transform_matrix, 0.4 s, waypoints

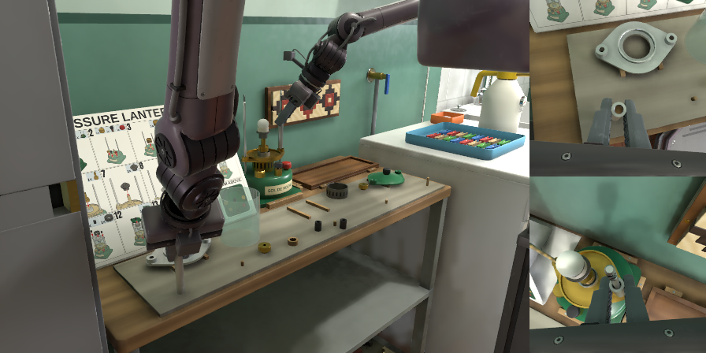R 584 -28 198, 52 28 -81, 47 -88 0, 13. L 317 447 86, 56 -17 -81, -29 -96 0, 13. Base. Camera -243 740 433, 72 -61 -33, -65 -76 0
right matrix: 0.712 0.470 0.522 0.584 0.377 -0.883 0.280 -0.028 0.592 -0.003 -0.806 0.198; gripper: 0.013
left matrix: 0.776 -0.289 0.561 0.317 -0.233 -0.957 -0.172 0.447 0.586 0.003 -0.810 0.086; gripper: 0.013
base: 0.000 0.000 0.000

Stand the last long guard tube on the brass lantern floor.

right matrix: 0.712 0.470 0.522 0.584 0.376 -0.883 0.281 -0.028 0.593 -0.004 -0.805 0.193; gripper: 0.009
left matrix: 0.776 -0.289 0.561 0.317 -0.233 -0.957 -0.172 0.447 0.587 0.003 -0.810 0.086; gripper: 0.009
